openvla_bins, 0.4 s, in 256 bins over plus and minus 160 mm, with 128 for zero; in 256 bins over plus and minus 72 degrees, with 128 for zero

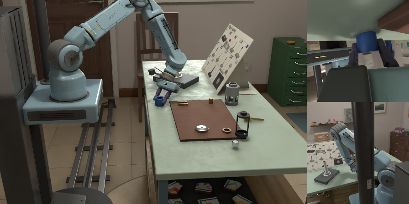R 15 -16 1542, -46 88 -16, 73 26 -64, 41. Base. Camera 612, -1 -92 -39

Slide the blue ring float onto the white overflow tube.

133 73 125 133 119 122 109 128 128 128
